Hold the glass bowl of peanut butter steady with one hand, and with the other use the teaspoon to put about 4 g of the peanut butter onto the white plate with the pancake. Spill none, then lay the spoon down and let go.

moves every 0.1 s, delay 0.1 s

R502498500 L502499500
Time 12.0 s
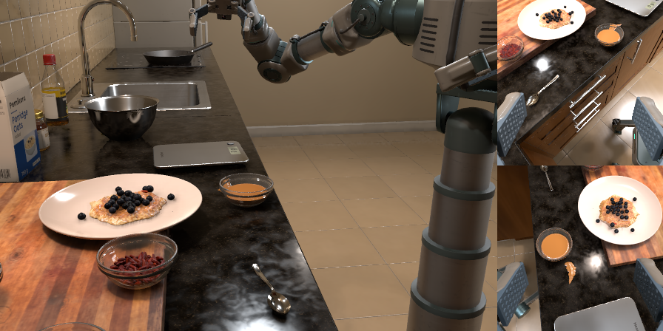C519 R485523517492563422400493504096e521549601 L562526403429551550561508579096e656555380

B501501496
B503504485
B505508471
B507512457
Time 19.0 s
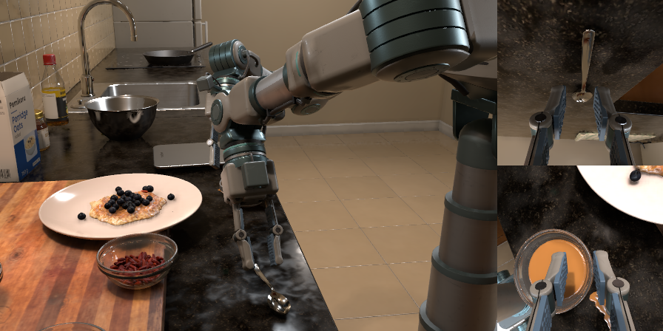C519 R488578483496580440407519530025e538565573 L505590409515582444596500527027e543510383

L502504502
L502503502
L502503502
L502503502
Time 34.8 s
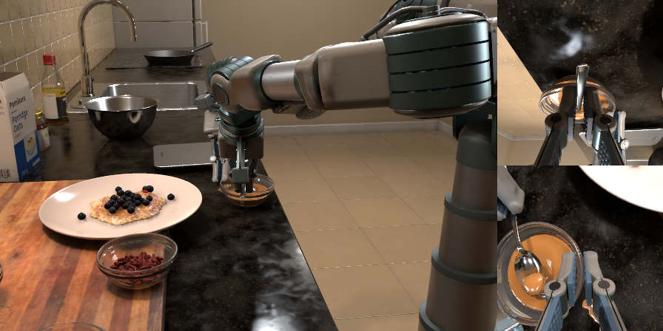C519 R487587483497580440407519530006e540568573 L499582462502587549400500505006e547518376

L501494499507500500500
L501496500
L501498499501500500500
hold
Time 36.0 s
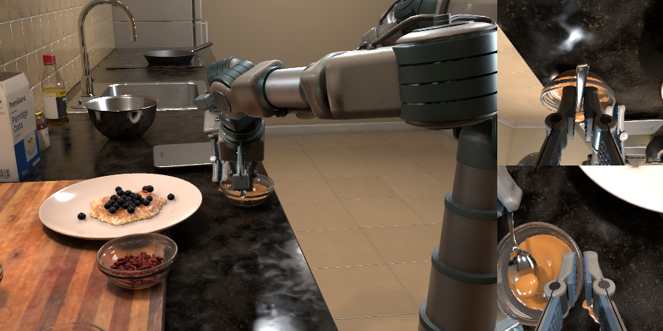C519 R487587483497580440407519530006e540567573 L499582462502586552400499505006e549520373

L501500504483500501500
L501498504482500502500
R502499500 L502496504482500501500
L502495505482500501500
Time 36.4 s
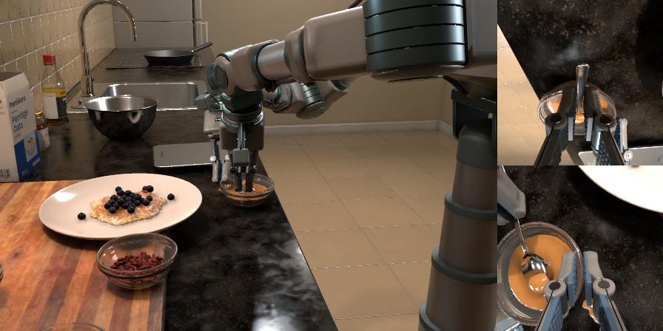C519 R487587483497579439407519530006e540567573 L499583463501595531400500505006e543511383

L501495505484500501500
L501495506487500501500
L502498504493500501500
L502500502500500501500
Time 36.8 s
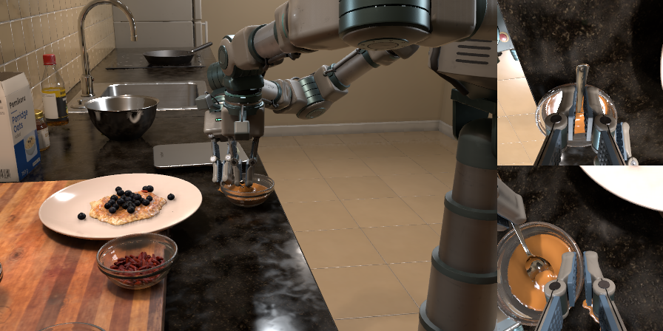C519 R487587483497579439407519530006e540567573 L499581467500600506400500505006e538504396

L502501500507500500500
L501502497512500499500
L501502494516500499500
L502501494518500499500
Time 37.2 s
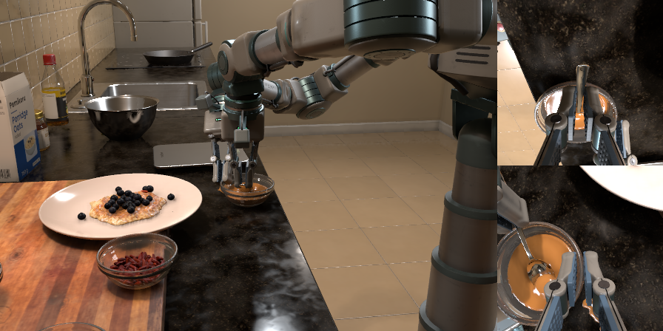C519 R487587483497580439407519530006e540567573 L499582467500599515400500505006e539506393

L502499494519500499500
L502499494519501499500
L501497495517500499500
L501495496515500499500
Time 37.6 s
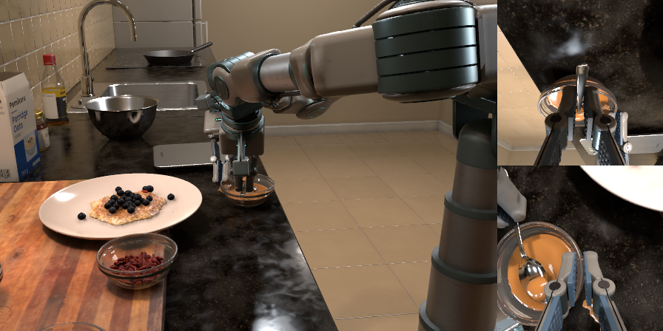C519 R487587483497580440407519530006e540567573 L499583464502590544400500505006e545515379

L501494497511500500500
L501495497507500500500
L502496498
L501497500501500500500
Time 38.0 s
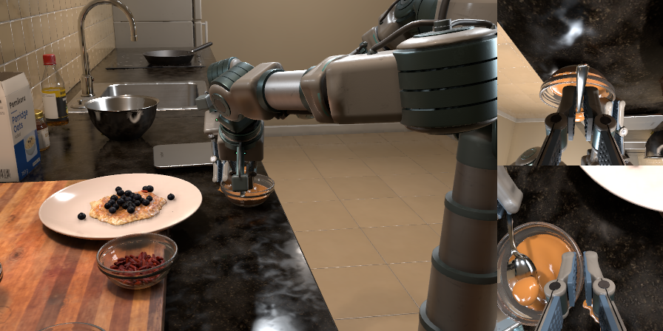C519 R487587483497580439407519530006e540567573 L499581463503582557400500505006e549521373

L501498500
hold
hold
hold
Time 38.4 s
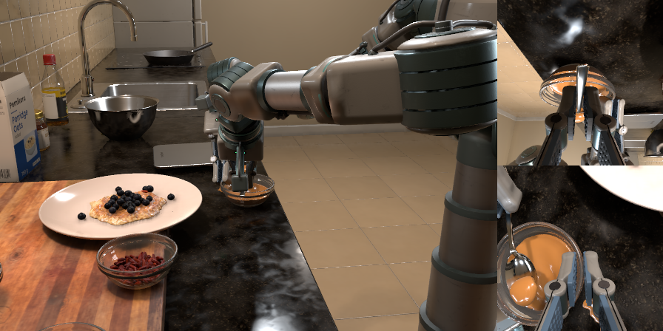C519 R487587483497580439407519530006e540567573 L499581463503582557400500505006e550521373

L500496498499500501500
L497492495498500502500
L493486490496501503500
L489483485494502504500
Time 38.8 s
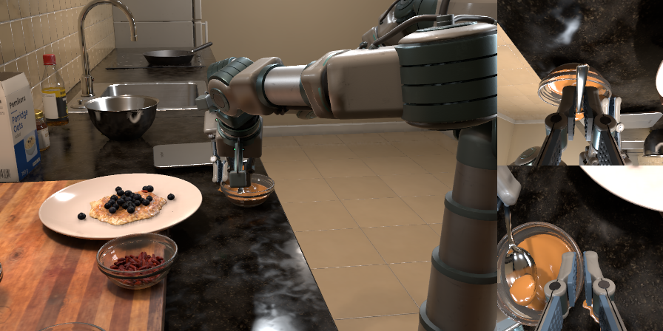C519 R487587483497580439407519530006e540567573 L498579462501583556400498505006e550520372

L484483479492502506500
L480485475489503507500
L477486472487503509500
L476487472486503510500
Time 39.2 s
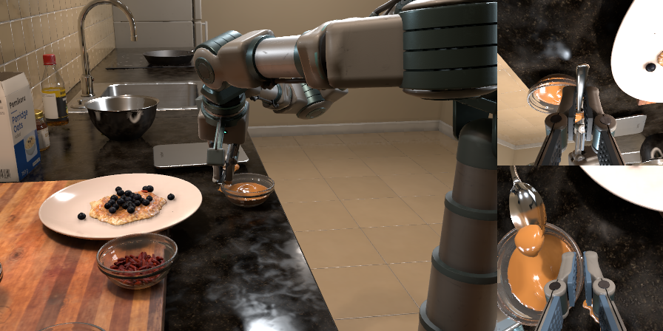C519 R487587483497580440407519530006e540567573 L489572452495590543401490510006e549513373

L476488471485503510500
L477488471485503510500
L478489474486503510500
L480490477486503510500
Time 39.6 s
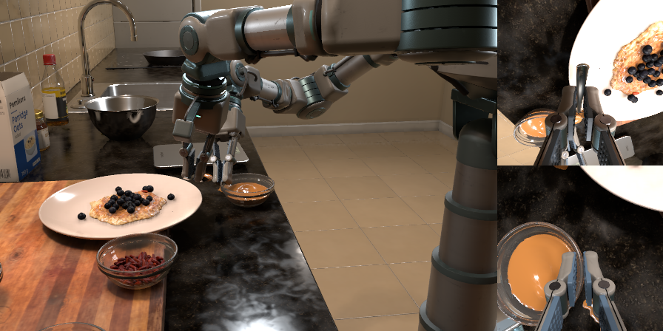C519 R487587483497580439407519530006e540567573 L478568439482596523404478519006e548505375

L484491481485503510500
L489493486485503510500
L493494492486503511500
L497496497486503510500
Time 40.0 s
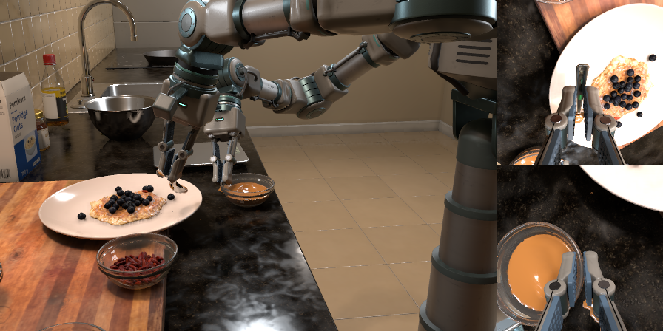C519 R487587483497580439407519530006e540567573 L471565432468595503410469529006e547500377

L500497500486503510500e495486514
L501498502486503510500
L501499503485503510500
L502500502485503509500
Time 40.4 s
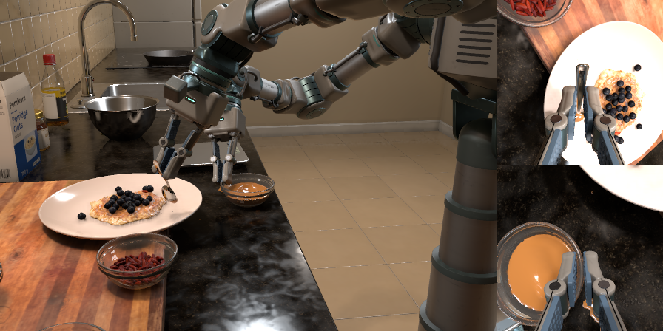C519 R487587483497580439407519530006e540567573 L470565433454587485417463541006e546494382

L502500502487503509500
L501501501488503509500
L501503500490502507500
L501503499493502505500
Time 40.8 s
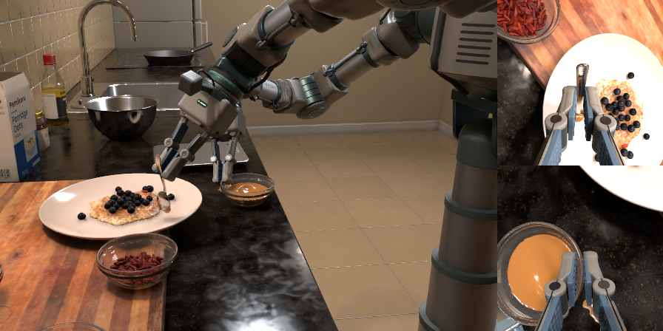C519 R487587483497580439407519530006e540567573 L470566434442576471424461552006e544492388

L501502499
L501500499499500501500
hold
hold
